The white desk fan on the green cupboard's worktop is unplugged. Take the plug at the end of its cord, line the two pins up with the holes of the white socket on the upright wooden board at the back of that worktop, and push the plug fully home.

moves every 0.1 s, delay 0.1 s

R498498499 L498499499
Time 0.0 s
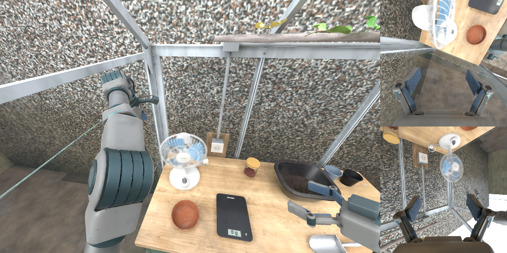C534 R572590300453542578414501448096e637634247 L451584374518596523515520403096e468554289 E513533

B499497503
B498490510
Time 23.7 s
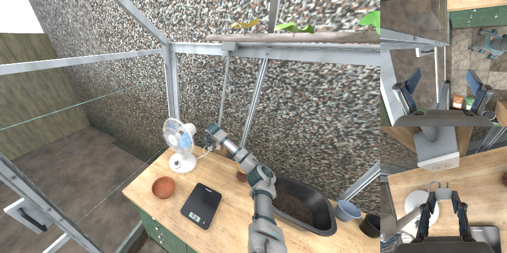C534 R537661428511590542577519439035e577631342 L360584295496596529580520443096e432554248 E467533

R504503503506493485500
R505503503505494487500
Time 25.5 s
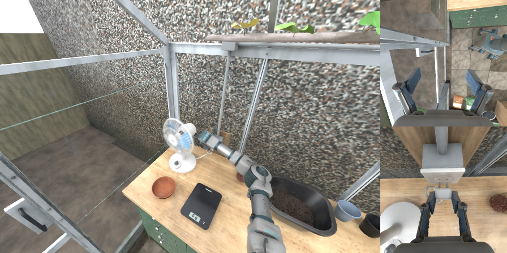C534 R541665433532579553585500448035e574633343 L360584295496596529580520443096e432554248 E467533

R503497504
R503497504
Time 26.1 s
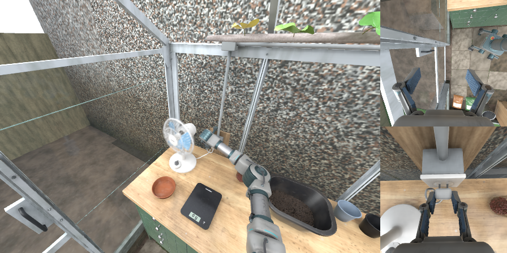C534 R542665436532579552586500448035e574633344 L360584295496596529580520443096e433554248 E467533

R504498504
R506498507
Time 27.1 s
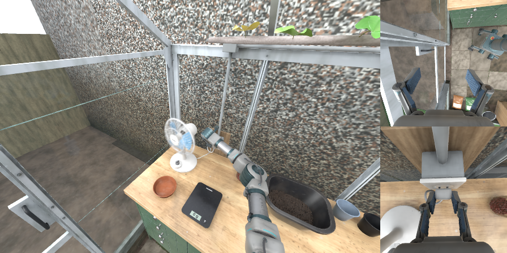C533 R545665441532581550585499447035e573633349 L361585296497595529580520443096e435554252 E467533

R504504505500500500500
hold
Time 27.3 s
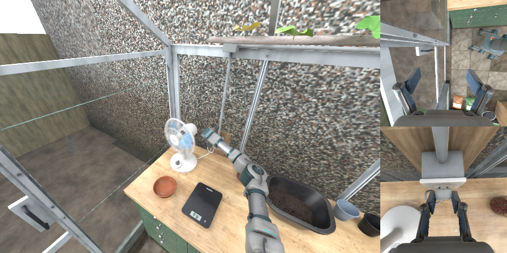C533 R545665440532581550585499447035e573633347 L361585297496596529580520443096e435554251 E467533

hold
hold
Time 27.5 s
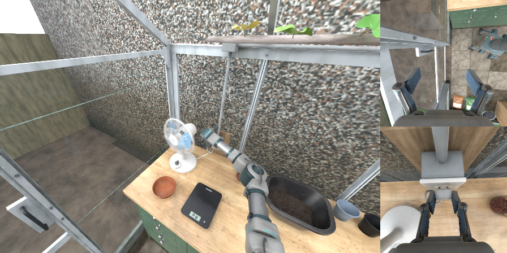C533 R544665440532581550585499447035e571632347 L361584296496596529580520443096e434554251 E467533

hold
R504503504 L501499502
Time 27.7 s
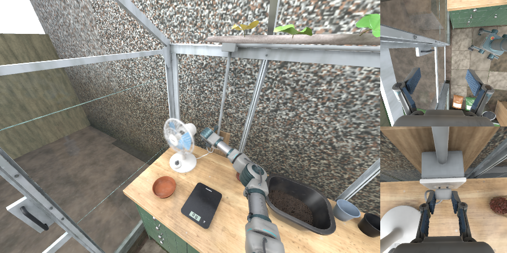C533 R544665440532581550585499447035e571632347 L360584296496596529580520443096e434554250 E467533

R504503503
R503503502
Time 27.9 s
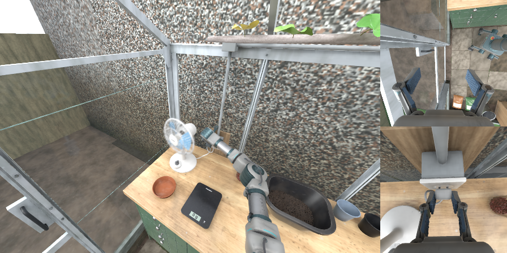C534 R544665439532581550585499447035e571632347 L360585296496596529580520443096e433554250 E467533

R503502501
R503502500
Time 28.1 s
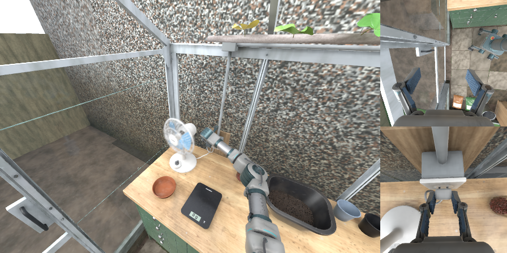C534 R544665439532580550585499447035e572632346 L360585296496596529580520443096e433554249 E467533

hold
R502502498
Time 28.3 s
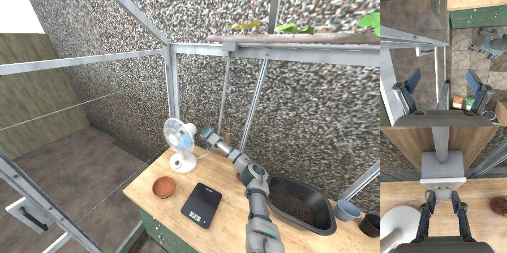C534 R544665438532580550585499447035e572632346 L360585295496596529580520443096e433554249 E467533

R501502497
R500501496
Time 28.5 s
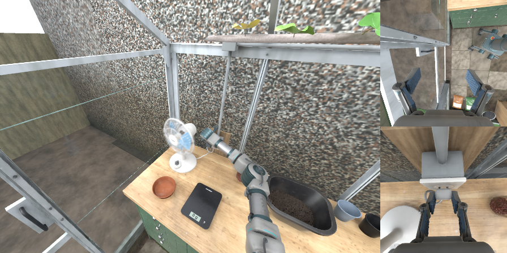C534 R543665438532580551585500447035e572632345 L360584295496596529580520443096e433554248 E467533

R500501495
R499501495
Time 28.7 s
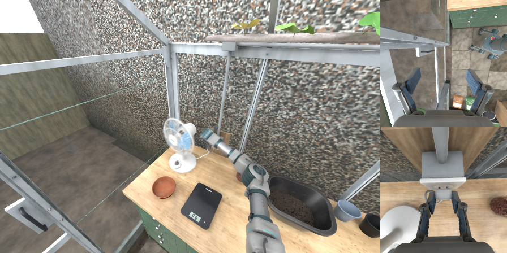C534 R543665437532580551585500447035e572632345 L360584295496596529580520443096e433554248 E467533

hold
hold
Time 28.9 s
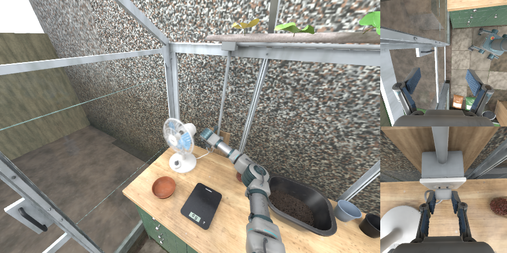C534 R543665437532580551585500447035e572632344 L360584295496596529580520443096e433554248 E467533

R502501499
R504501502
R506502505
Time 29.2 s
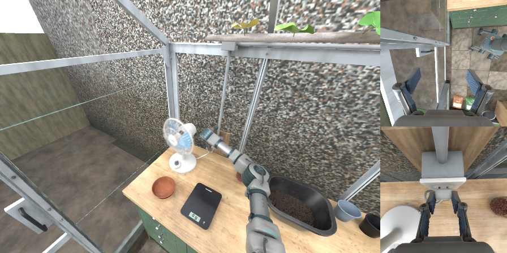C534 R543665437532580551585500447035e572632345 L360584295496596529580520443096e432554248 E467533

R508502509
R509502512
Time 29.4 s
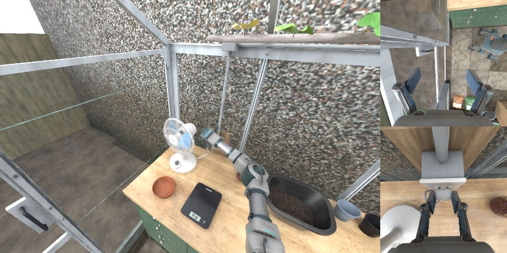C534 R544665439531581550585499447035e572632346 L360584295496596529580520443096e433554249 E467533

R511502514
R513502517
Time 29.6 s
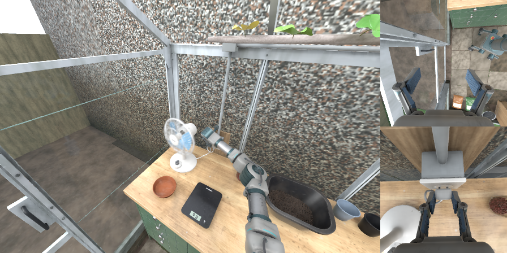C533 R545665440531581549585499447035e571632348 L360585296496596529580520443096e434554251 E467533

R514503519
R516503521
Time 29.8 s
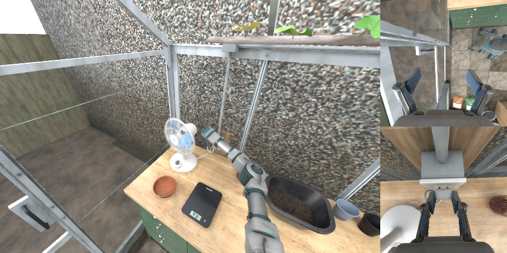C533 R545665441531582548585499447035e571632349 L360585296497595529580520443096e435554252 E467533

R504504505500500500500 B500500500
hold
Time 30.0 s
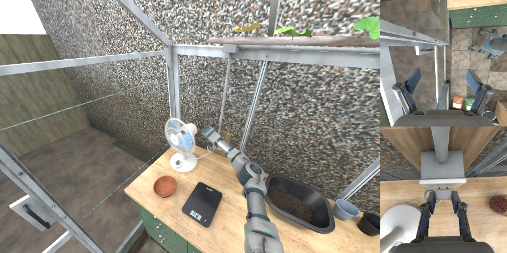C533 R546665443531583547585499447036e571632351 L361585297497595530580520443096e436554253 E467533

hold
hold
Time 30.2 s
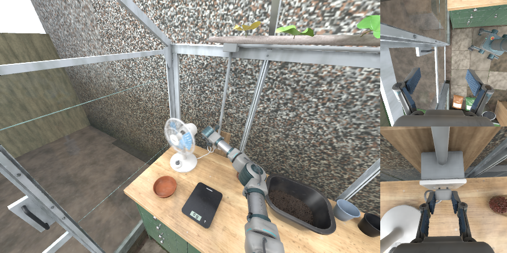C533 R545665440531582547584499446035e571632347 L361585297496596529580520443096e435554251 E467533

hold
R504504504
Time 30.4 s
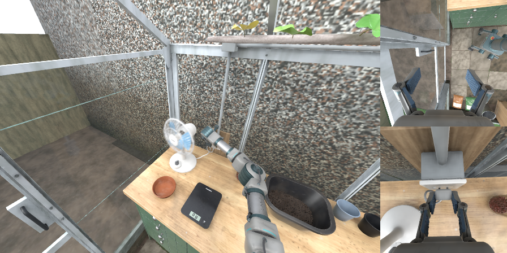C533 R544665440531582547584499446035e570632348 L361584296496596529580520443096e434554251 E467533

R503503503
R503503501
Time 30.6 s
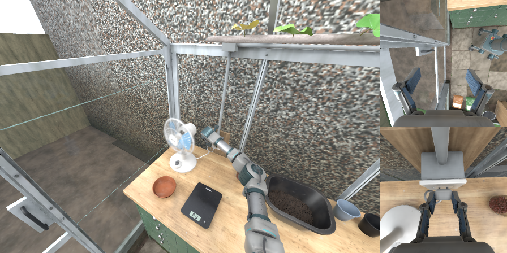C534 R544665440531582548584499446035e570632347 L360585296496596529580520443096e434554250 E467533

hold
R502503500
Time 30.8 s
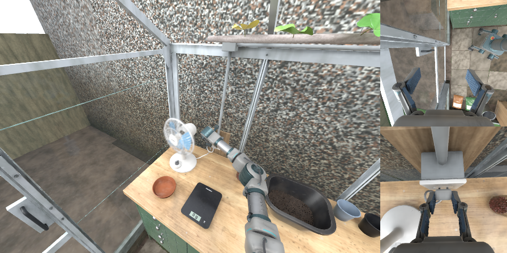C534 R544665439531582548584499446035e570632347 L360585296496596529580520443096e433554249 E467533

R501503499
R500503498
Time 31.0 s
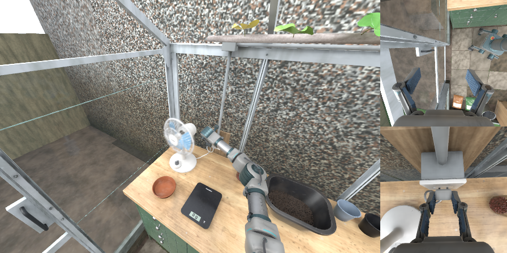C534 R544665439531582548584499446035e570632346 L360584295496596529580520443096e433554249 E467533

R500502497
hold
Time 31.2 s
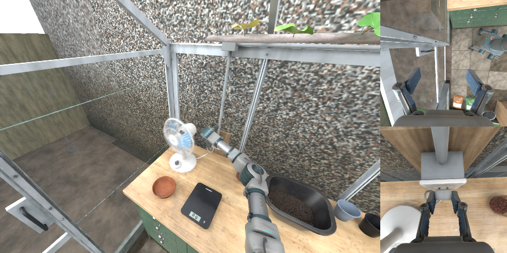C534 R544665439531582548584499446035e570632346 L360584295496596529580520443096e433554249 E467533

hold
hold
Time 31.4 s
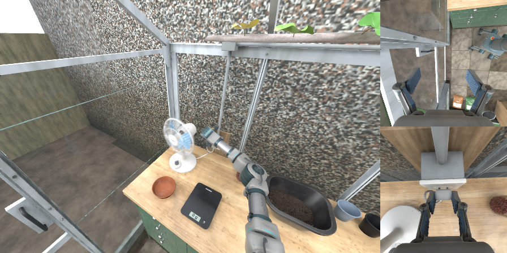C534 R543665438531582548585499447035e570632345 L360584295496596529580520443096e433554248 E467533

R502502501
R505503505
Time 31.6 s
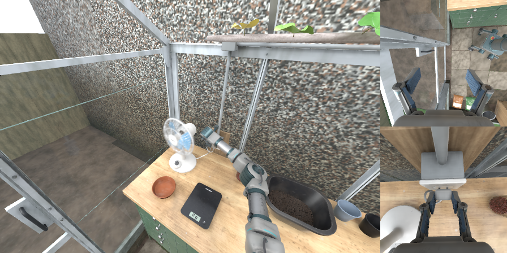C534 R543665438531582548585499447035e570632345 L360584295496596529580520443096e433554248 E467533

R507503508
R509503512
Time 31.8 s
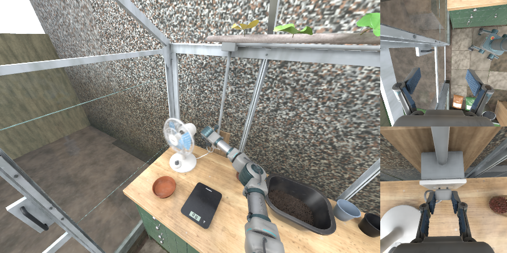C534 R544665440531583547585499447035e570632347 L360584295496596529580520443096e433554250 E467533

R510503515
R512504518
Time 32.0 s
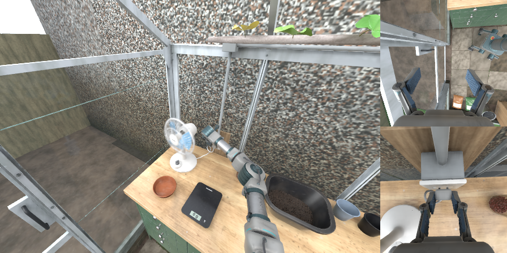C533 R545665441531583547584499446035e570632349 L360585296496596529580520443096e434554251 E467533

R514504520
R516504523
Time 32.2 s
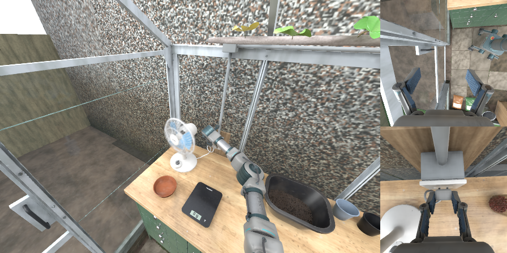C533 R546665443530584546584499446035e569632351 L361585297497595530580520443096e435554253 E467533

R504505506500500500500 B500500500
hold
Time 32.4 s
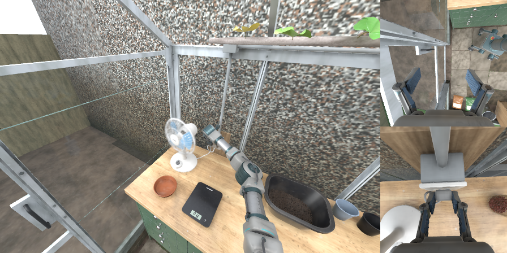C533 R547665444530584545584499446035e569631351 L361585297497595530580520443096e436554253 E467533

R502505502
L501498497
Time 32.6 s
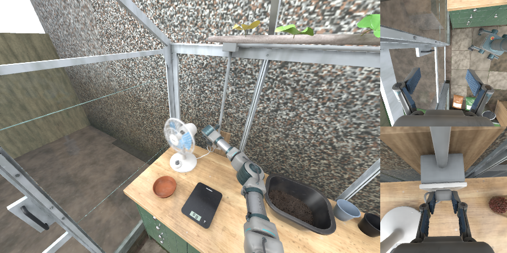C534 R545665441531584545584499446035e568631348 L361585297496596529580520443096e434554250 E467533

hold
R502505503
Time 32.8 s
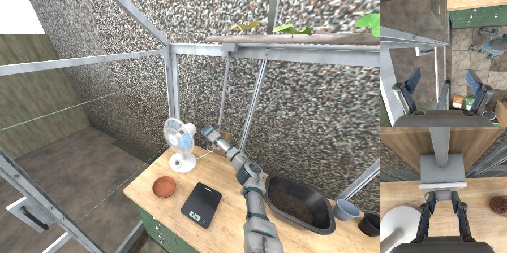C533 R544665441530584546584499446035e567631348 L360584296496596529580521443096e433554250 E467533

R502504501
R501503501
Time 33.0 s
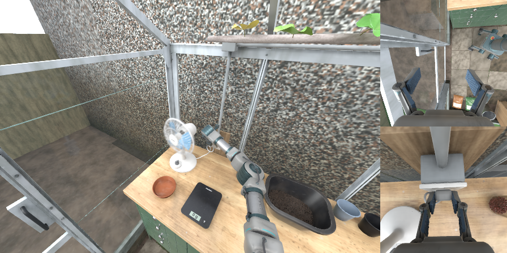C534 R545665441531583546584499446035e568631348 L360585295496596529580520443096e433554250 E467533

R501503500
R501503499
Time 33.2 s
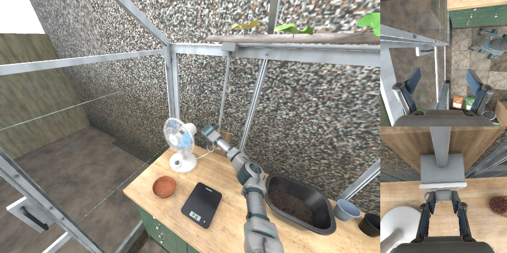C534 R545665441531583546584499446035e568631347 L360584295496596529580520443096e433554249 E467533

R500503498
R499503497
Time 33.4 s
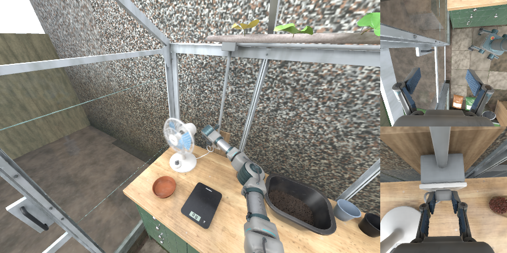C534 R545665440531583546584499446035e568631347 L360584295496596529580520443096e433554249 E467533

hold
hold
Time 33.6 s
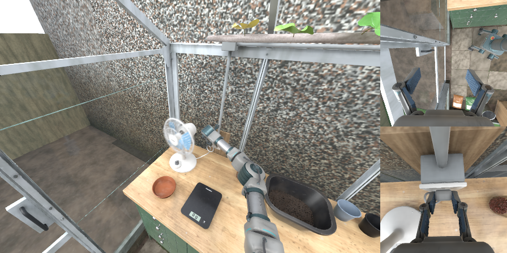C534 R544665440531583546584499446035e568631346 L360584295496596529580520443096e433554248 E467533

hold
R502503502
R505503506499500501500
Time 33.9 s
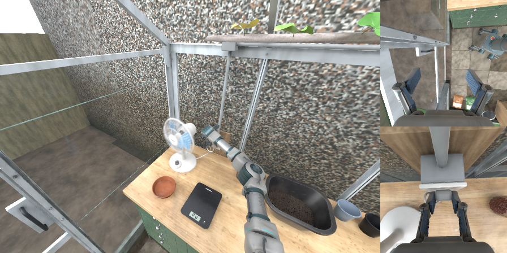C534 R544665440531583546584499446035e568631346 L360584295496596529580520443096e433554248 E467533

R508503512501500500500
R511504517
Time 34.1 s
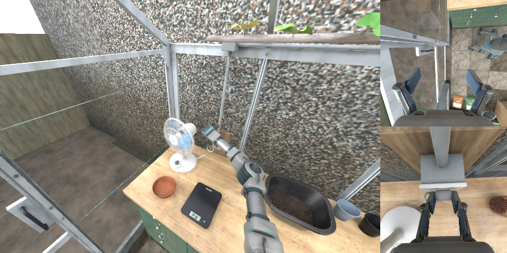C534 R545665441530584545584499446035e567631348 L360584295496596529580520443096e433554250 E467533

R514504521
R516504525503500499500
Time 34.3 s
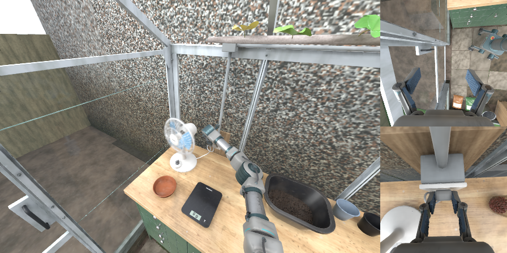C533 R546665443530584545584499446035e567631350 L360584296496595530580520443096e434554252 E467533

R505506507500500500500 B500500500
R504506506500500500500 L507498510
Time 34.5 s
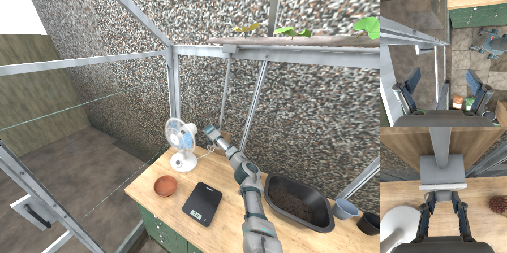C533 R548665446530585544584498446036e567631352 L361585297497595530580520443096e435554253 E467533

hold
hold
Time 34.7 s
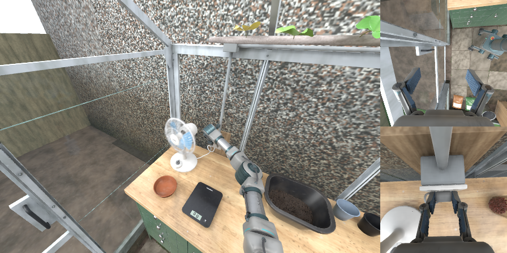C533 R546665443530585544584498446035e567631349 L361585297496596529580520443096e435554251 E467533

hold
R505506506
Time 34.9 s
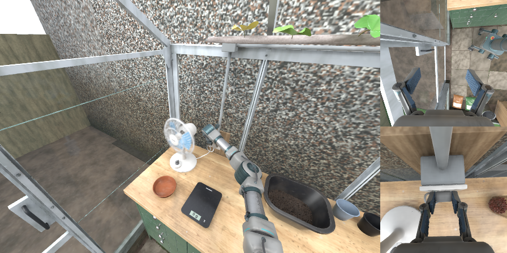C533 R546665443530585544584498446035e566631350 L360584296496596529580521443096e434554251 E467533

hold
R504505504
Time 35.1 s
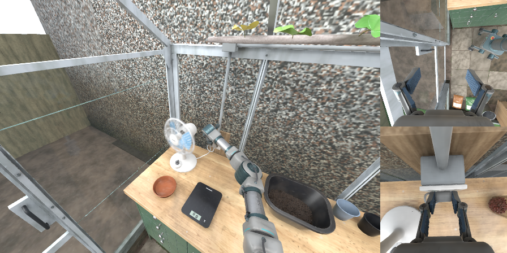C533 R546665443530585544584498446035e567631349 L360585296496596529580520443096e434554251 E467533

R504505503
R503504502
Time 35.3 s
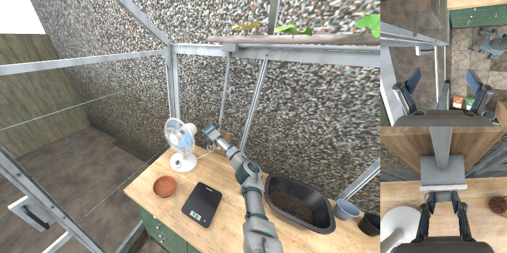C533 R546665443530585544584498446035e566631349 L360585296496596529580520443096e433554250 E467533

R503504501
hold
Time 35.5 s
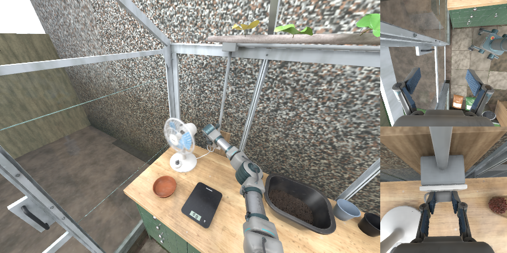C534 R546665442530585544584498446035e567631348 L360585295496596529580520443096e433554250 E467533

R502503500
R502503499
